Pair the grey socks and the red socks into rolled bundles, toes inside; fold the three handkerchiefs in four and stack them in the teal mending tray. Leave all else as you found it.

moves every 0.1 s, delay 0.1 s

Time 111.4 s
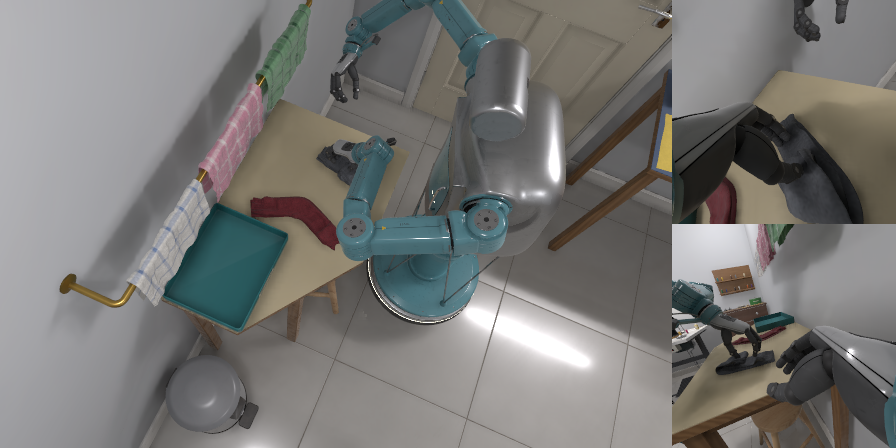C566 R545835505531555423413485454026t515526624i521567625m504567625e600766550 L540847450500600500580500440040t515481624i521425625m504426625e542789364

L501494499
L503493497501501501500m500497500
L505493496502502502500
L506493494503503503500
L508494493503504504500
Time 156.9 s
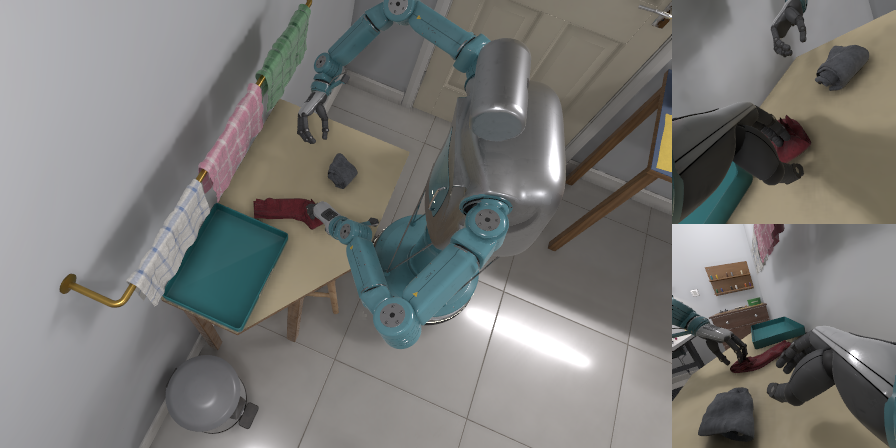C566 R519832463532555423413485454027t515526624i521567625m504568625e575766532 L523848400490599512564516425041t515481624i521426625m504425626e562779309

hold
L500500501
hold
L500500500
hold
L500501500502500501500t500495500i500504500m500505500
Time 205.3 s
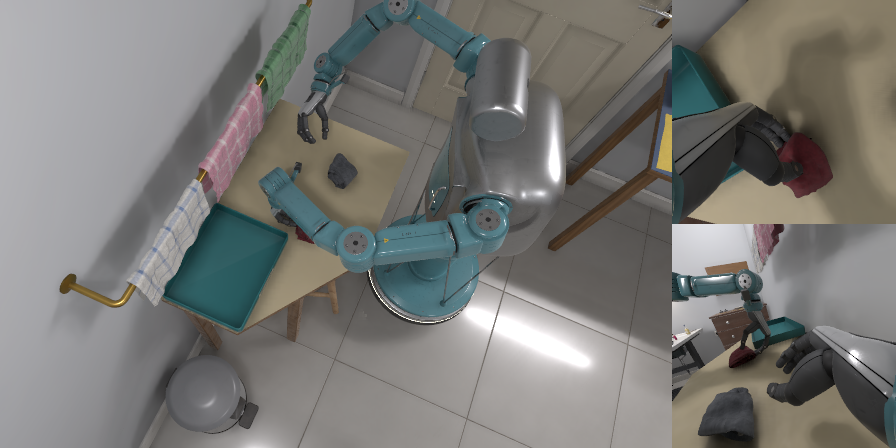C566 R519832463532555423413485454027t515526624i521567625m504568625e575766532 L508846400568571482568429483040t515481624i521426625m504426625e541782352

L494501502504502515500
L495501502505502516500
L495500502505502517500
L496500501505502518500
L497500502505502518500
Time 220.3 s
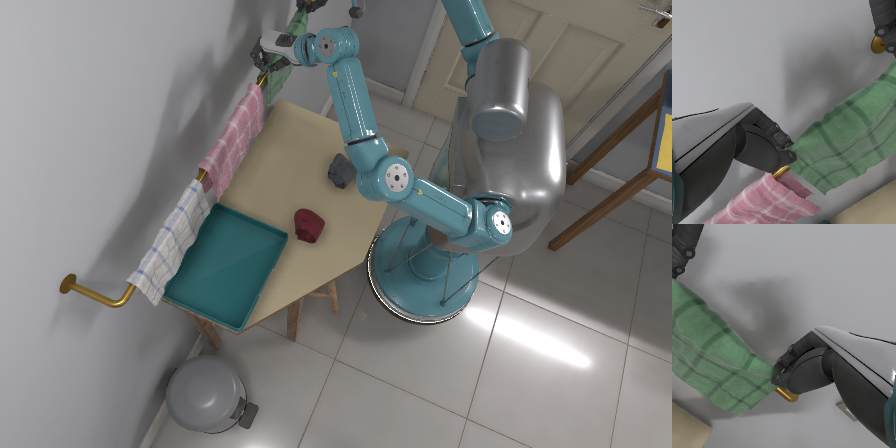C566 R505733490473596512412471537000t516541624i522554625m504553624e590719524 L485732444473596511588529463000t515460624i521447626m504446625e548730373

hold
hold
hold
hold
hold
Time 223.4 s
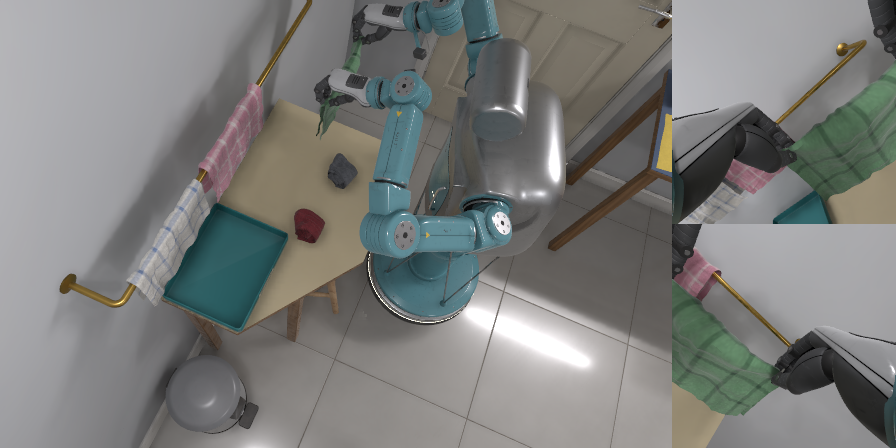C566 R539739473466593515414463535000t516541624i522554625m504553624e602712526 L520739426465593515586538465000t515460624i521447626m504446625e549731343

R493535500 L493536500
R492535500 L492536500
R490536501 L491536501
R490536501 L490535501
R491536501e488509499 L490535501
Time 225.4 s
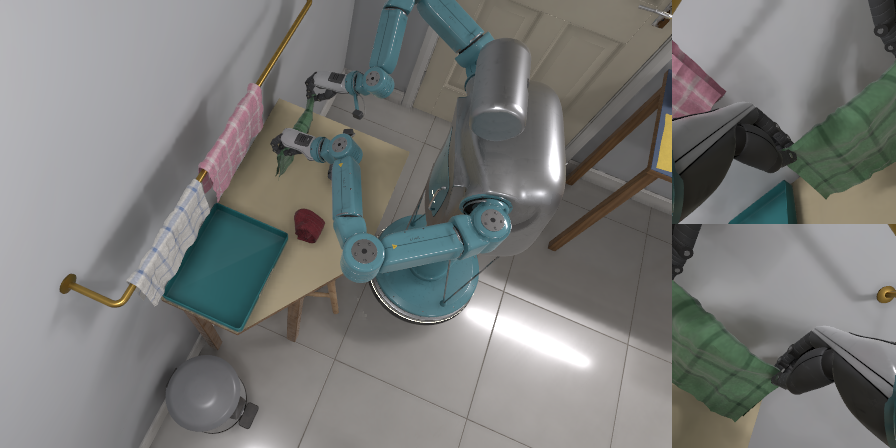C566 R513804479464592515415461535000t516541624i522554625m504553624e576740526 L493804432464592515585539465000t515460624i521447626m504446625e541767342

R479513508500500501500 L479512508
R478511508500500501500 L479511508
R479509508 L479509508
R480508508500500501500 L480508508501500501500
R481507507 L481506507
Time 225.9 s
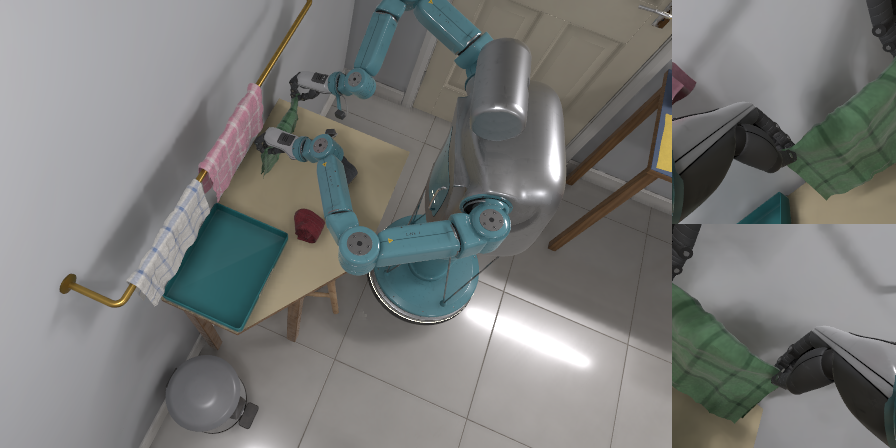C566 R502810483463591516416459535000t516541624i522554625m504553624e573744525 L482810437463591516584540464000t515460624i521447626m504446625e540772348

R482506507500500501500 L482505507
R484505507 L483505506500500501500
R486504506500500501500 L486505506e498500512
R491503504 L491503504
hold
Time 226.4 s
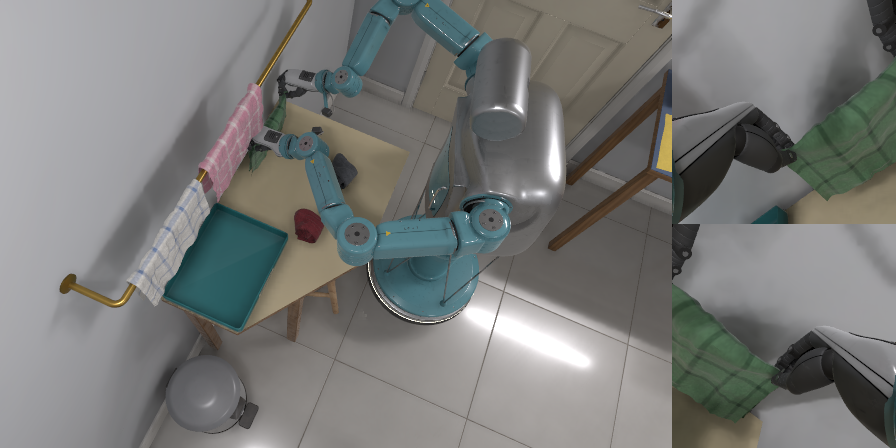C566 R493812487461591516416458535000t516541624i522554625m504553624e572748524 L473812440462591516584542465000t515460624i521447626m504446625e539774355

hold
hold
hold
hold
hold
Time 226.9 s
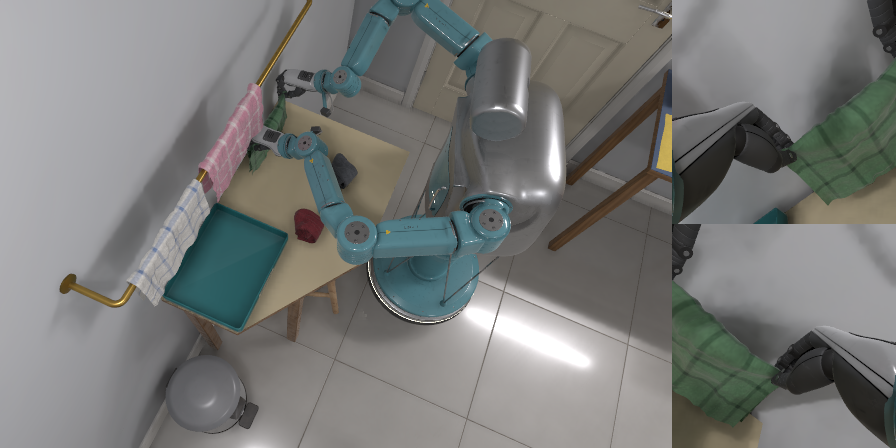C566 R493813487461591516416458535000t516541624i522554625m504553624e572748524 L473812441461591516584542465000t515460624i521447626m504446625e539773355

hold
hold
hold
hold
hold
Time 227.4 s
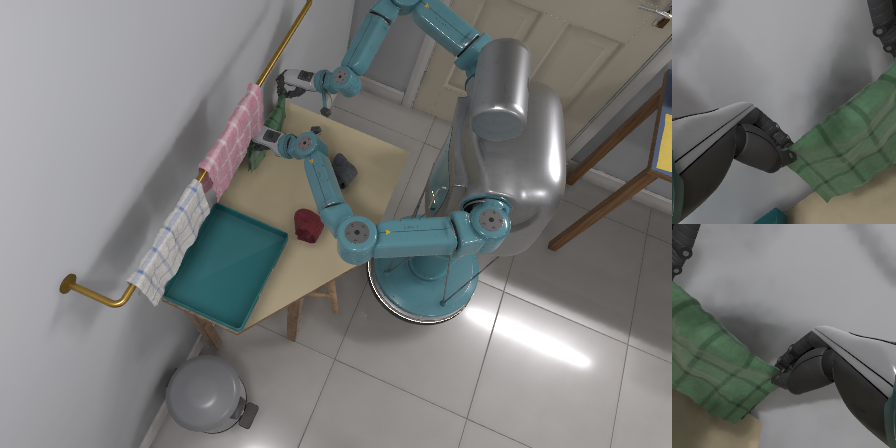C566 R493813487461591516416458535000t516541624i522554625m504553624e572748524 L473812440461591516584542465000t515460624i521447626m504446625e539773355

hold
hold
hold
R502505499 L502505498
R505510498501500501500 L505510497500500501500
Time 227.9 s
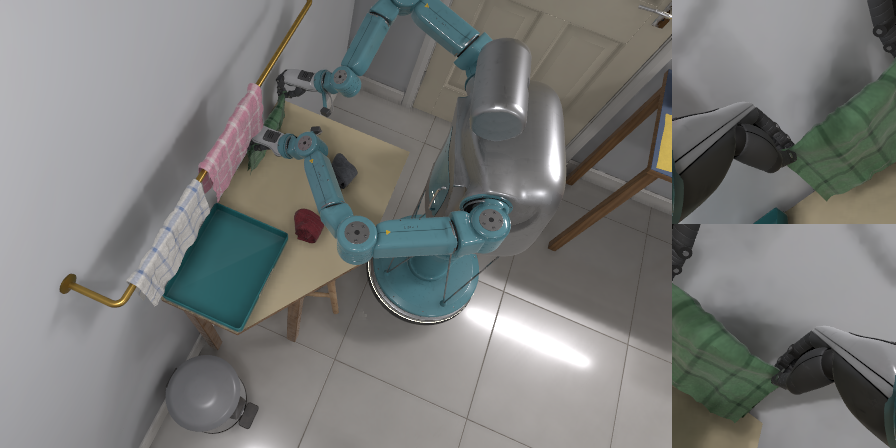C566 R493813487461591516416458535000t516541624i522554625m504553624e572748524 L473812440461591516584542465000t515460624i521447626m504446625e539773355

R507513498 L507514497
R508514497 L507514497501500501500
R509515497500500501500 L508515497501500501500
R510515496 L510515496
R511515495501500501500 L511515496500500501500
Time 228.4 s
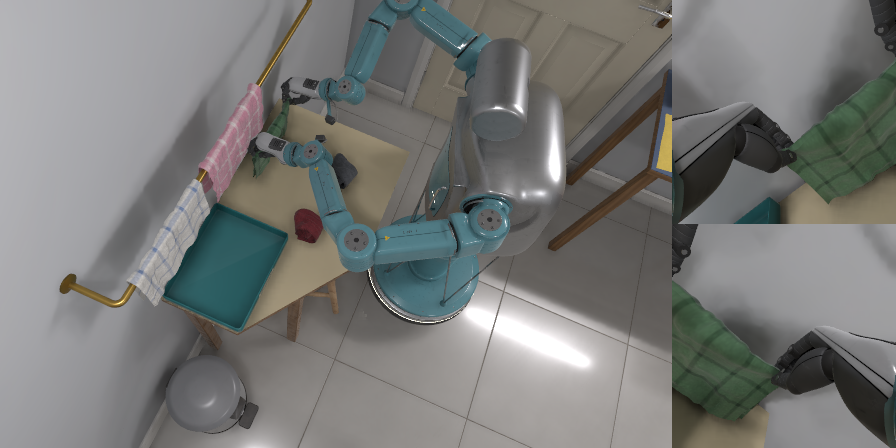C566 R497820486460590517417456535000t516541624i522554625m504553624e570752524 L477820439460590517583544465000t515460624i521447626m504446625e540778353

R512515495501500502500 L512515495500500502500e503509493
R514516495 L514516495501500502500e503509492
R515516494500500501500e496508496 L514515494
R515516494500500501500e495508493 L515516494500500501500
R515515494501500501500e496510496 L515515494500500501500
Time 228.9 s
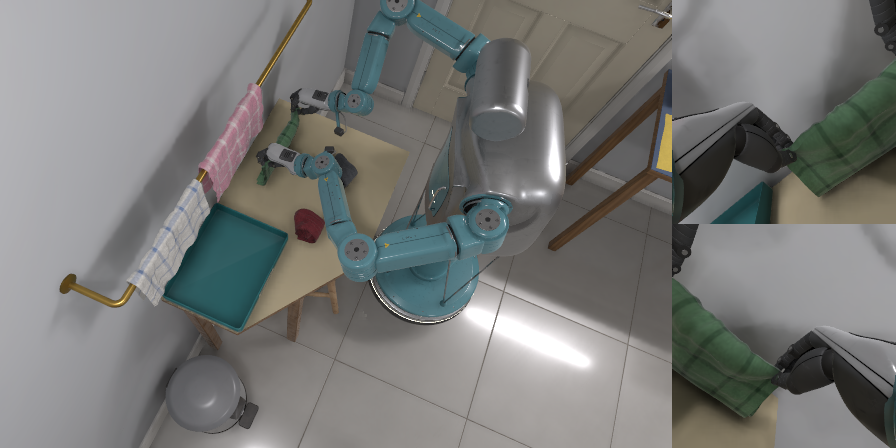C566 R504828483458589518418454534000t516541624i522554625m504553624e568757523 L484828436458589518582546466000t515460624i521447626m504446625e541783348

R515515494501500501500e496511496 L515516494
R515516494 L515516494500499501500
R514516494 L515516495
R515516494500500500500e494506490 L515516495500500500500
R514515495e493502487 L514515494
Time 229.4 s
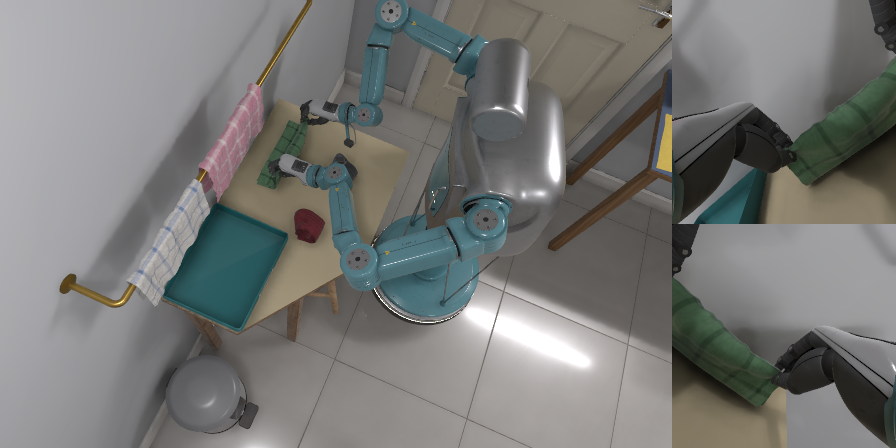C566 R511836480456588518419453534000t516541624i522554625m504553624e566762520 L492836433456588518581548466000t515460624i521447626m504446625e544790345

R514514495e494503488 L514514494
R515515494500500499500e495506490 L515514494500500499500
R515514494e495507491 L514514495
R514513495499500498500e496507492 L514513495500500499500
R513511495e497507493 L513512495499500498500
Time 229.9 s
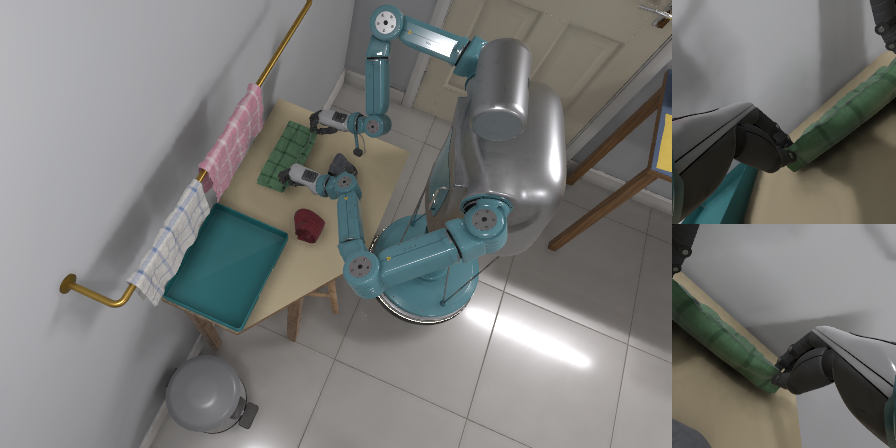C566 R519844476457588518418453534000t516541624i522554625m504553624e563765514 L499844429457588518582547466000t515460624i521447626m504446625e547794341

R512510495e498508495 L513511495
R512510495500500499500e498508494 L512510495
R512510496500500498500e498507494 L511509495500500499500
R510508496e498506495 L510508496500500498500
R506505498 L506505498
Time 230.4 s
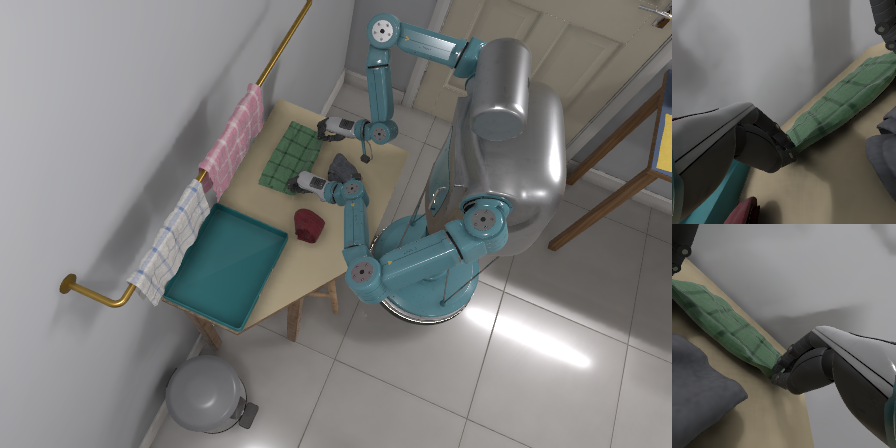C566 R525849474459590517417456534000t516541624i522554625m504553624e562769511 L505849427459590517583544466000t515460624i521447626m504446625e549797339

R502502499
L500500500
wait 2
R501499500t500507497i499495498m500501500 L501499500t501493498i500506498m500500499
R502498499t500496500i499504500m500508501 L502498499t500502499i500497499m500494500
R502497499t499484501i499514500m500513501 L502497499t500512501i500489500m500487501
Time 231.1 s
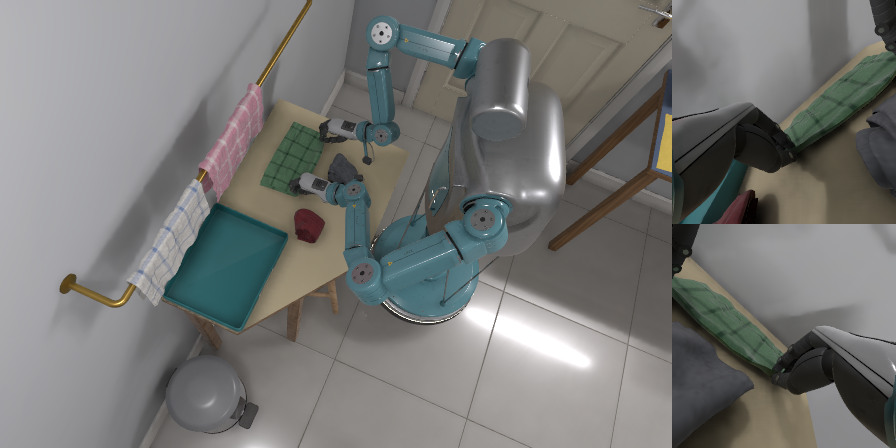C566 R527850473459590517417456534000t516541624i522555625m504553624e561770510 L507850426460590517583544466000t515460624i521447626m504445624e550798338

R502496499t500480501i499516500m500513501 L502496499t500515501i500485501m500486501
R499493500i500514500m500513500 L501495499t500514501i500486500
R496490502498501500500 L500494499499501500500t500507500
R493488503492507500500m500505500 L500493498498504500500
R492487504485515501500 L500492498498507500500
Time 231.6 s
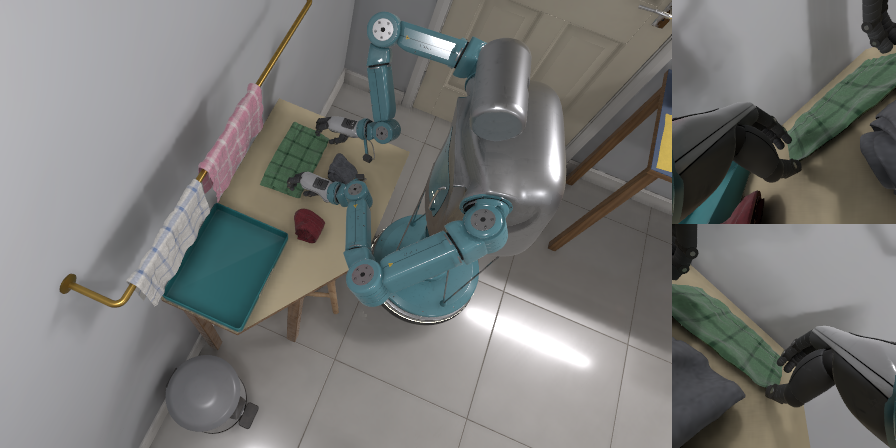C566 R526846473460590516418457537035t515522625i521572625m504571625e562768511 L507847426460590517583543464029t515475624i521431625m504431625e549797337

R492487504480520501500 L500492499497509500500
R491488505478522502500 L499493499496511500500
R490488505478523502500 L499493499496512500500
R491489504477524503500 L499493498496513499500
R491489504476526504500 L499493498495514499500e497478492
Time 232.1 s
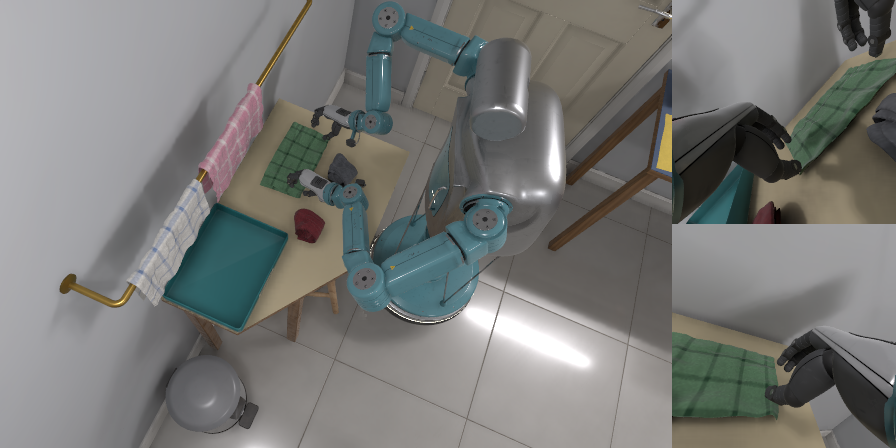C566 R521839475459591497441476577036t515521625i521572625m504572625e566769519 L507843425463591518574541447030t515476624i521431625m504431625e549791332

R490490504475528504500 L499493498495514500500e496477493
R489491503475529504500 L499493498495514500500
R489492502475531504500 L499495498494515499500
R489492501475532505500 L498494498494516499500
R489494501474534505500 L499495498494516499500
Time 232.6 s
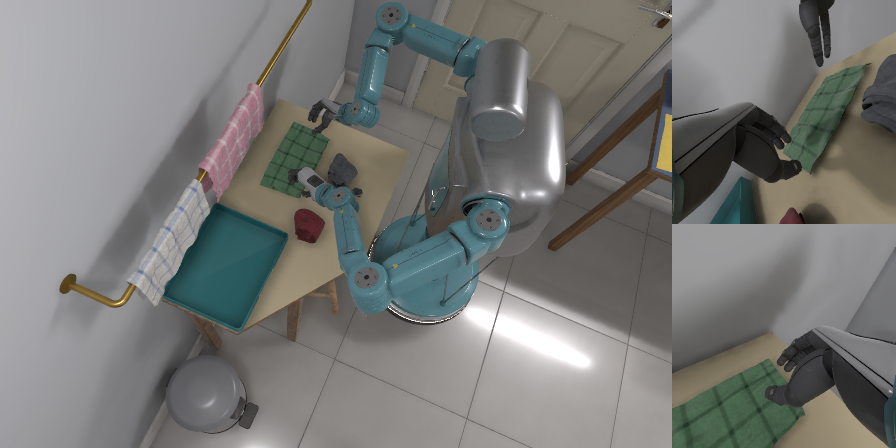C566 R515834476445582483490514598036t515521625i521572625m504572625e568774523 L507840424468593518557534425030t515476624i521431625m504431625e547779329

R488495500474535505500 L499495499494516500500
R488495498474536505500 L499496499495517500500
R488496496475537505500e498509493 L499497499495517499500
R488497495475539504500 L499497499494516499500
R487499495474540503500 L499497500494516500500
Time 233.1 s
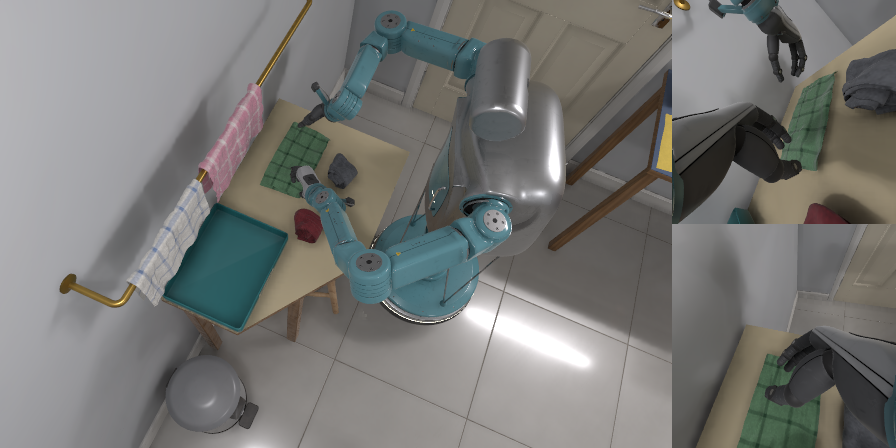C566 R509831476428568490545557569036t515521625i521572625m504572625e568780521 L507838423474595518532526409030t515476624i521431625m504431625e545765331

R487500494474540503500 L499498500494516500500
R486500493475541502500 L498498500494516499500
R486500491475541501500 L498499500494516499500
R486501490475541500500e499507492 L499499500494516499500e498481528
R485502489476541499500e497509487 L500500500494515500500
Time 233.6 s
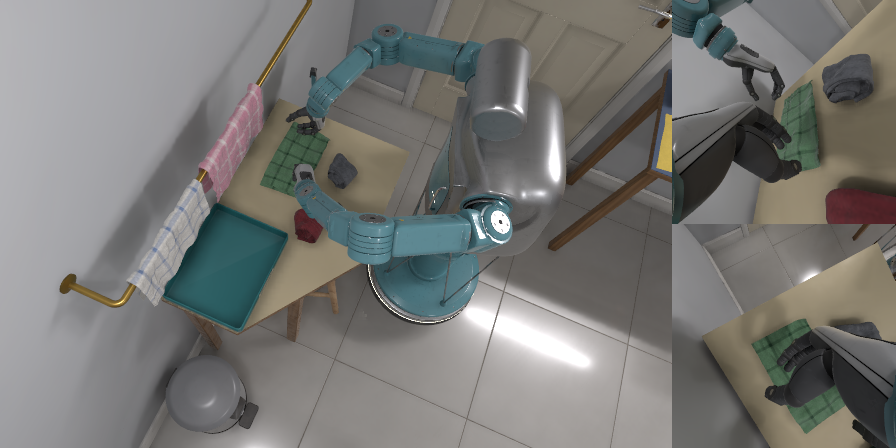C566 R501831473427566515566575492036t515521625i521572625m504572625e567786516 L506837423479597514504515401030t515476624i521431625m504431625e543747346

R485502488476541497500e499507491 L500502500494514500500e498499515
R486504487476541496500e498511486 L499502501495514500500
R485504487476541495500 L499503501495514499500e497505512
R486505486476540494500 L499503502495513499500
R486505486476538494500 L499504502496512499500e497507511
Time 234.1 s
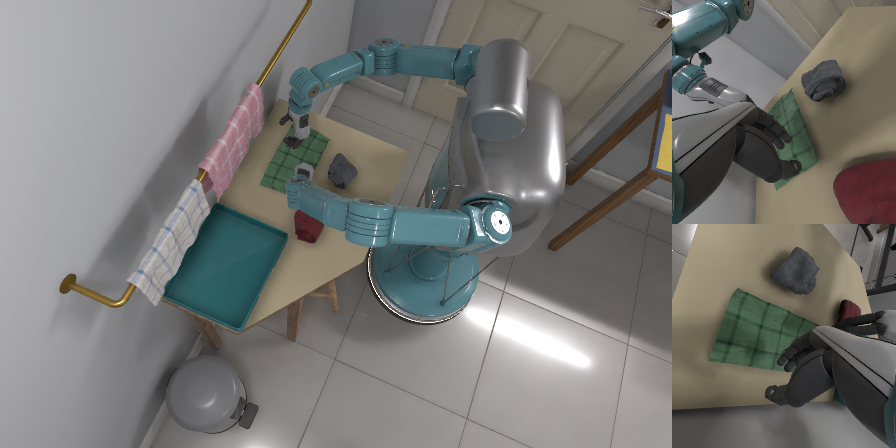C566 R494833467450581531535551421036t515521625i521572625m504572625e565791508 L506838423482598510478506403030t515476624i521431625m504431625e542745355

R487505486477537493500 L499503503496511500500e497508509
R488507484477536492500 L500504503497509500500
R488507484477534492500 L499505503497507500500
R489508484479530492500 L499505503e498508503
R491508483482525493500 L499505503e498509499
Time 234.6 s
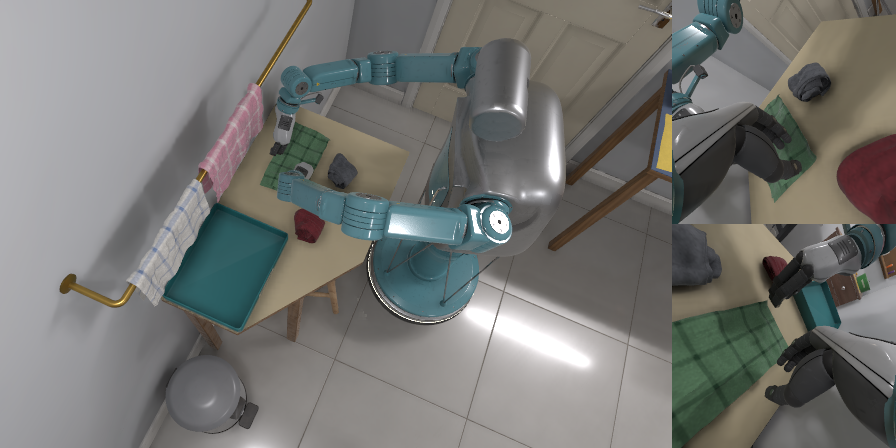C566 R489837459479596516479511403036t515521625i521572625m504572625e565796503 L505840424484599506462500408030t515476624i521431625m504431625e540749360

R493509481489515496500 L499506503e498510498
R493509480 L499506503
R493509480 L499506504
R495509480 L499505504
R496509480 L499506504e498510500
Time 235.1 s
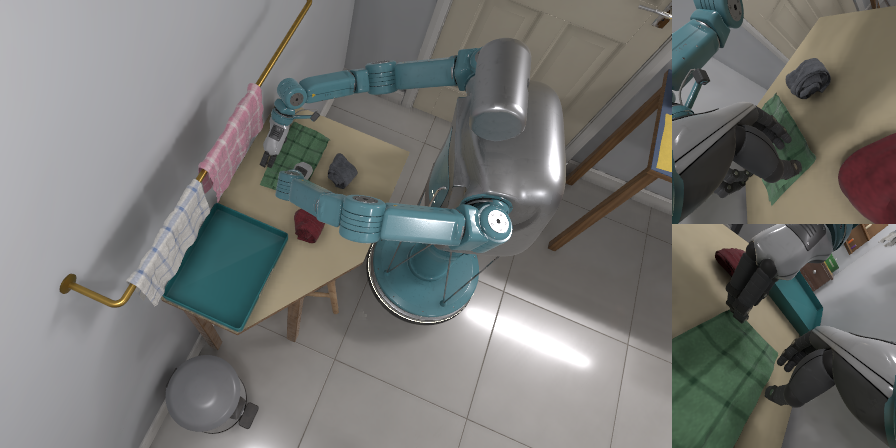C566 R485842448486599506461500408036t515521625i521572625m504572625e564799495 L505843426484599506462500408030t515476624i521431625m504431625e539753360

R496508480 L499506505e498511500
R496508480 L499506504e498510501
R497506482 L499505504e499508501
R498504489 L500504502
hold
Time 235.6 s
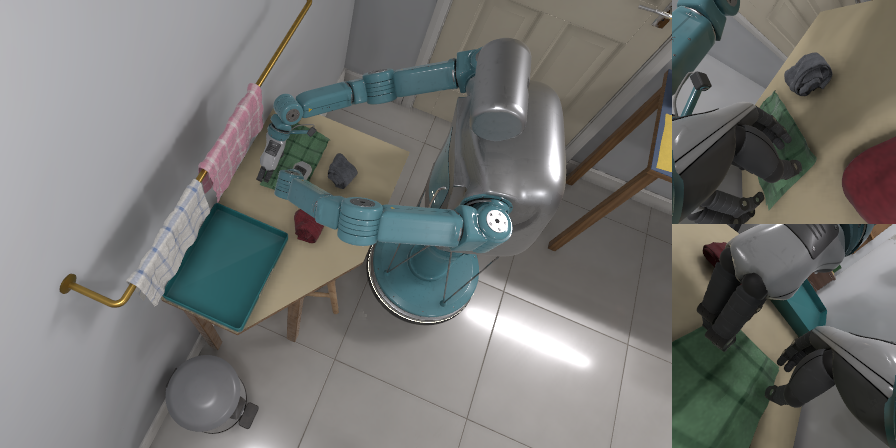C566 R483846439486599506462500408036t515521625i521572625m504572625e562797486 L504846428484599506462500408030t515476624i521431625m504431625e539757361

hold
hold
R501503500 L500503500
R502506499 L501505500
R503508499500500499500 L502508500500501499500e500508498
R503508500499500499500 L503508499e499510497
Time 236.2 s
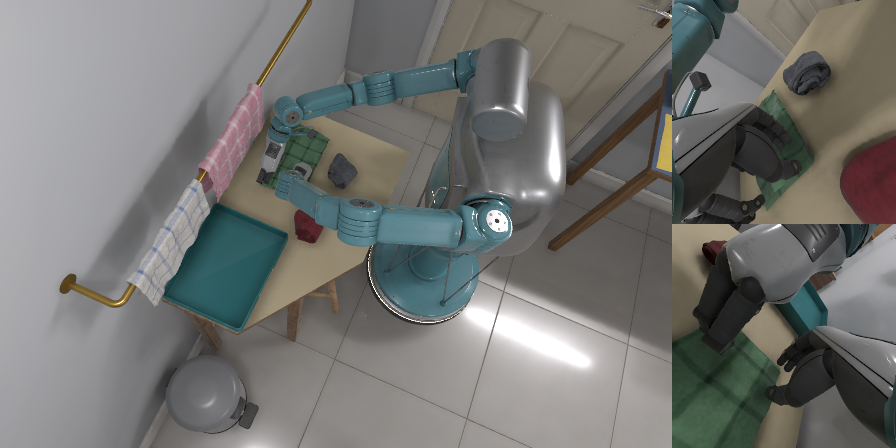C566 R483848438486599506462500408036t515521625i521572625m504572625e562797485 L505847428484599506462500407030t515476624i521431625m504431625e539759361

R502507499 L502508498499500499500e500509496
R502506500 L502506499
R502504499500500499500 L501504500
hold
hold
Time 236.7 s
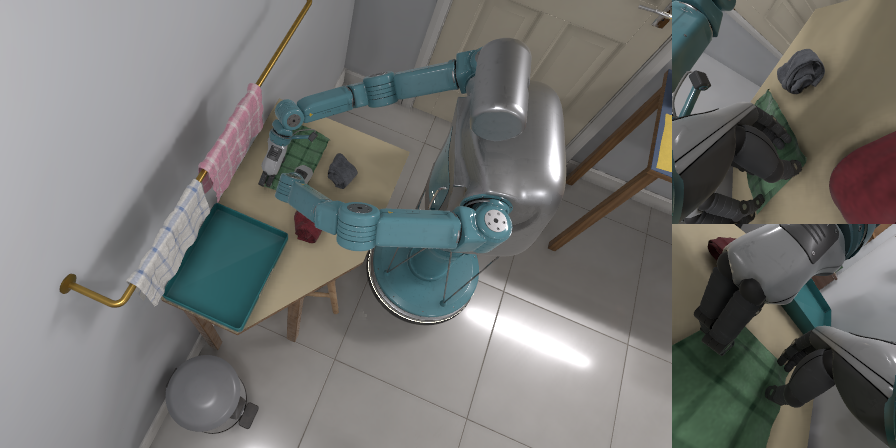C566 R484851438487599505462500408036t515521625i521572625m504572625e563799484 L506851428485599506462500408030t515476624i521431625m504431625e538763360

hold
R500500502t500507500i500495500m500495500 L501500501t500495500i500504500m500505500
R501500503 L501500502
R501500503t500507500i500495500m500495500 L501500503t500495500i500504500m500505500e500504498
R501500503t500506500i500495500m500495500 L501500503t500496500i500505500m500505500e500505497
R501500503t500505500i500495500m500495500 L501500503t500496500m500505500
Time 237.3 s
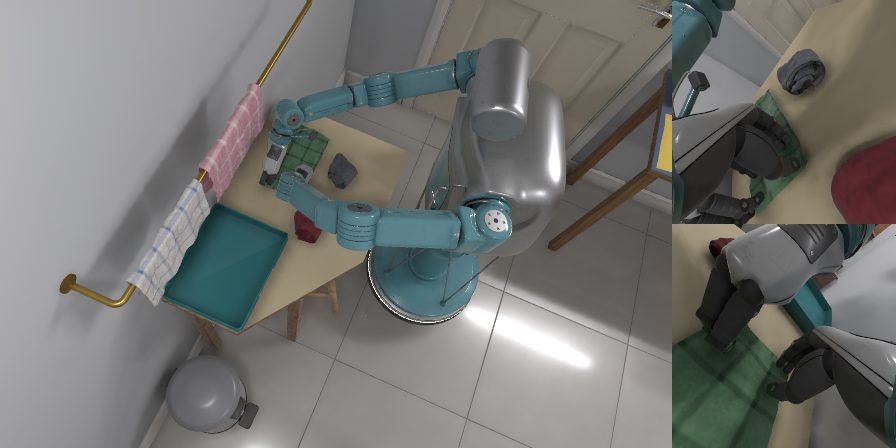C566 R485851439487599505461500408025t515528625i521568625m504567625e563799485 L506851429485599506461500408021t515471624i521434625m504435625e538763360

R502500503t500505500i500495500m500495500 L502500504i500505500m500505500
R502500503t500505500i500495500m500495500 L502500504t500496500i500505500m500505500
R501500503t500505500i500495500m500495500 L501500503t500496500i500505500m500505500
R501500503t500505500i500495500m500495500 L501500502t500496500i500505500m500505500
R501500503t500505500i500495500m500495500 L501500503t500496500i500505500m500505500
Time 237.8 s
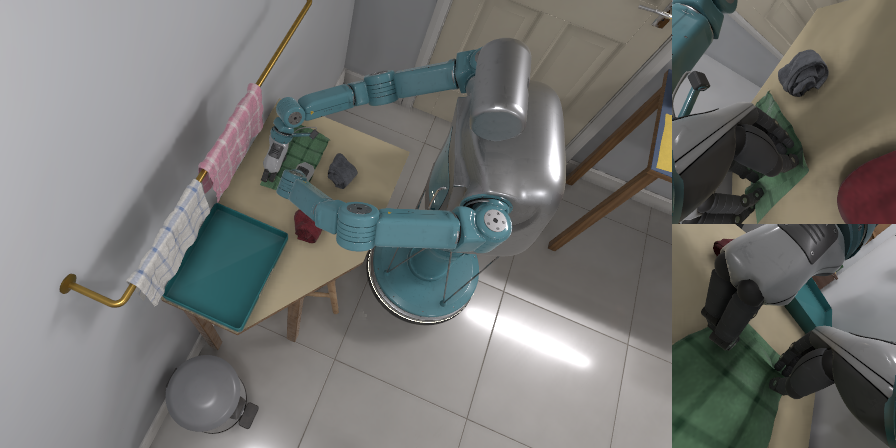C566 R485851440487599505462500408010t516535625i521560626m504560625e564800487 L507851430485599506461500408009t515466624i521441625m504443626e538764360

R501500503t499505500i500494500m500495500 Lt500496500i500505500m500505500
R501500503t499506500i500494500m500495500 L500500502t500495500i500506500m500506500
R501500503t500506500i500494500m500495500 Lt500495500i500506500m500506500
Rt500507499i500493499m500495500 Lt500495500i500507499
Rt500505499i500492498m500494499 Lt500494500
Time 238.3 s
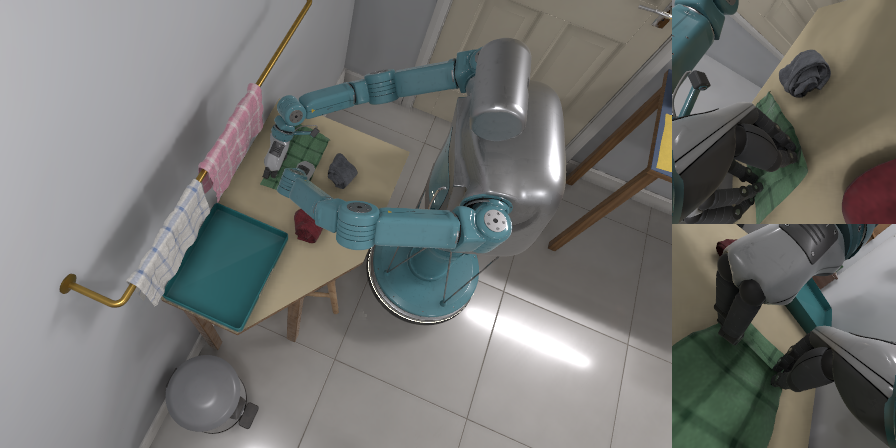C566 R486851441487599505462500408000t515540626i521554627m504554626e564801489 L507851431485599506462500408000t515461625i521449626m504451626e538764361

Ri499494498m500497498 Lt500493499m500502499
Rt501511497i499493498m500496498 Lt500493499
Rt501515495i498491497m500495497 Lt501493498i500503499m500503499
Rt501517494i499490496 Lt501490496i499506498m500504498
Lt502486495i499508497m500505498
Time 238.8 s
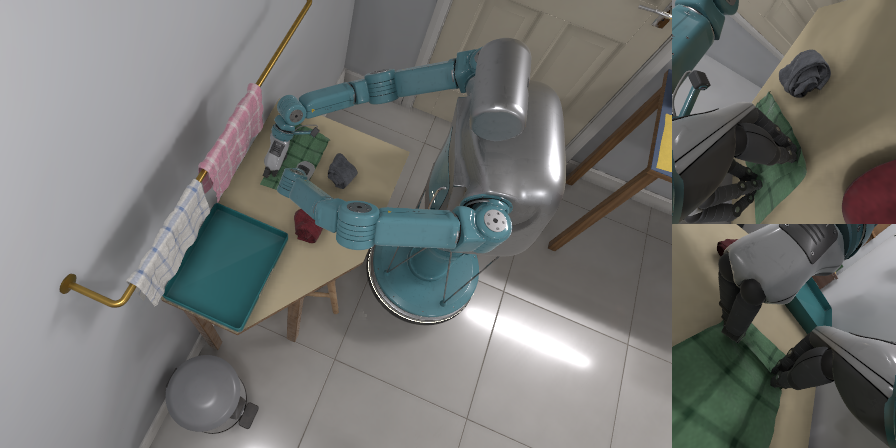C566 R486851442487599505462500408000t515539626i521552626m504552626e564801489 L507851431485599506462500408000t515459626i521451625m504452626e538764361

Lm501505497
hold
hold
Lm500504498
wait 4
R500499499 L499499498501500499500
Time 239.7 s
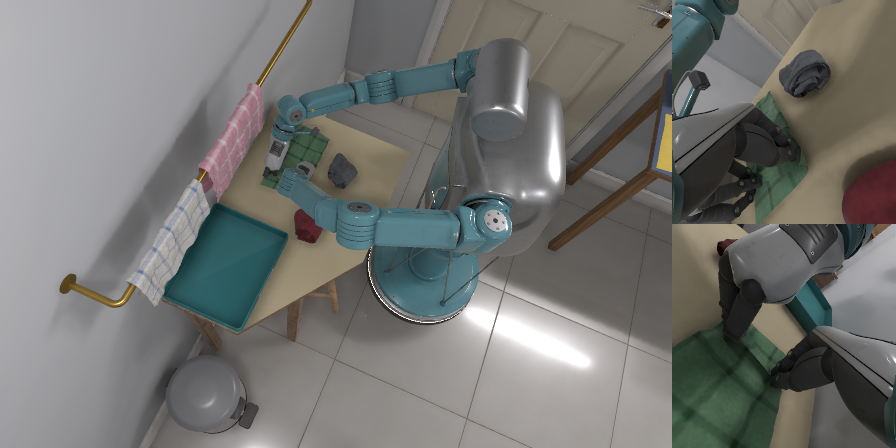C566 R486851442487599505462500408000t514538626i522549625m504552626e564801489 L507851431485599506462500408000t514458625i522451625m504453626e538764361

R499499498t502510497i499499499m501501499 L499498496502500499500t502494497i499502499m500498499
R499499497t501494499i499513502m500512500 L499499496t501508499i501488501m499483502
R499499497t501483499i500524501m500517500 L499500496t501515500i500481501m500481500
R498499497t502480499i499525500m500520500 L499500497t501519500i500480500m500482500
R498500496 L499500497t500515500i499485499m501488498
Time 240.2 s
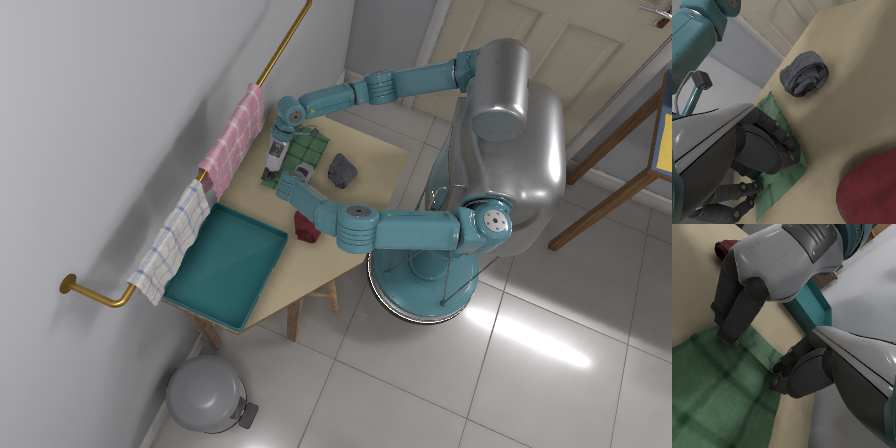C566 R486851441488599505461500408019t515530625i521563628m504565626e564800488 L507850430486599507462502408014t515467624i522439626m504438626e538764359

R499500496i500508498 L499500497i499492499m500492499
R499500497m500503500 L498500497
R499500497t500499500 L498500497
R499500497 L499500497
R499500497 L499500497
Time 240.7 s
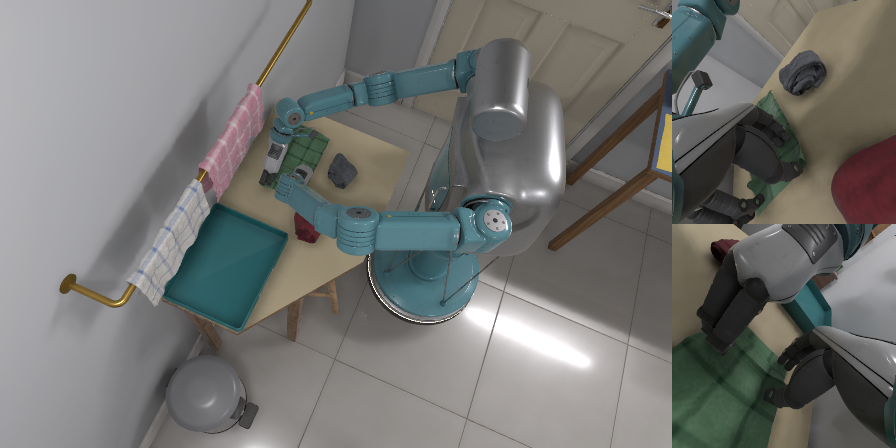C566 R485851439487599505462500408042t515518625i521575625m504575626e563799486 L506850428486599507462502408036t515478624i521428625m504428625e538764358

R498500496 L499500497
R497498493 L498498496
R497496491 L498497495
R497495490 L498495495
R497494491e496490493 L499494495
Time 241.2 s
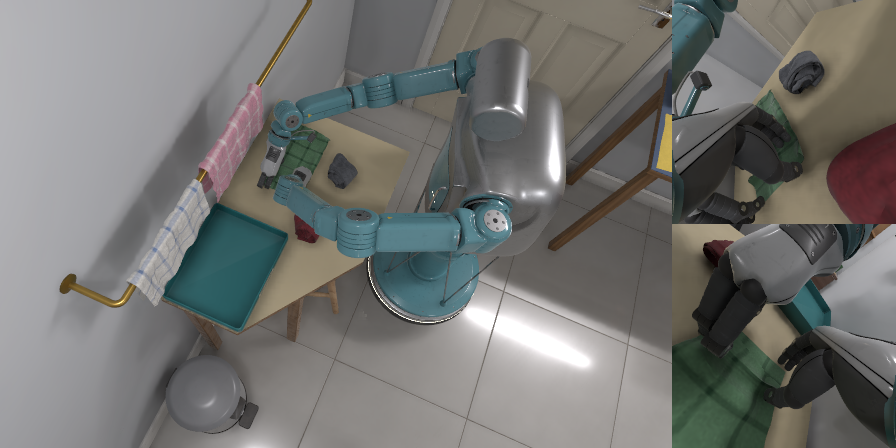C566 R484849436488599505462500408043t515518625i521575625m504575626e562797483 L505850426486599507462502408036t515479624i521428625m504428625e538764357

R497496495 L499495497
hold
hold
hold
R502499504 L501499504
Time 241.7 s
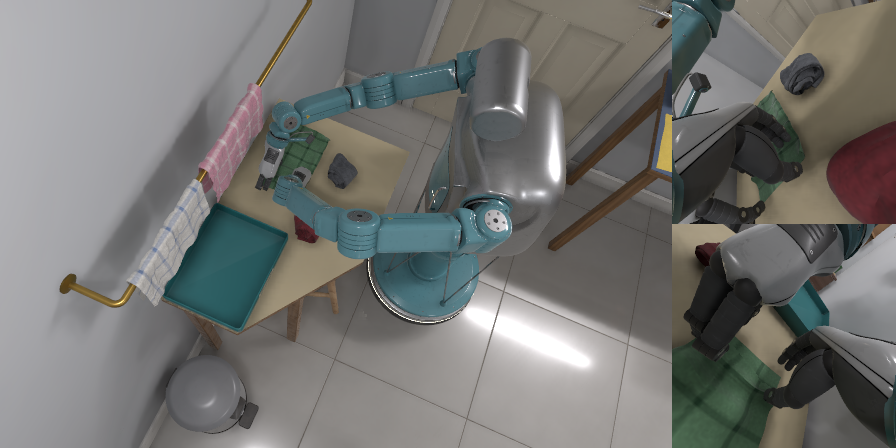C566 R483848434487599505462500408043t515518625i521575625m504575626e561794480 L505848425486599507461502408036t515479624i521428625m504428625e539763355

R503498508 L502499507
R503500509 L501501508
R502504506 L501504505
R502508503 L501508503
R501510501 L500509501501500500500
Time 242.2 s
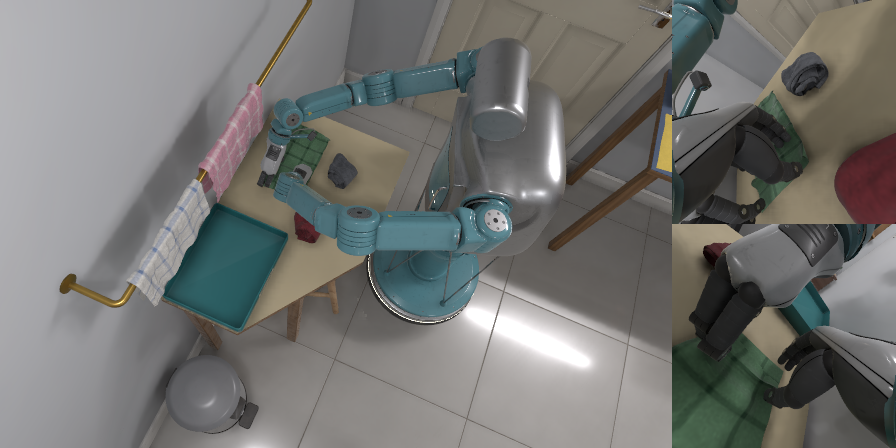C566 R484849437487599505462500408043t515518625i521575625m504575626e562796484 L505849428486599507462501408036t515479624i521428625m504428625e538763357

L500506500
R500502500
L500500500
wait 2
R500500501t500506500i500496501m500494500 L501500501t500495500i500504500m500504500
R501500502 L501500503
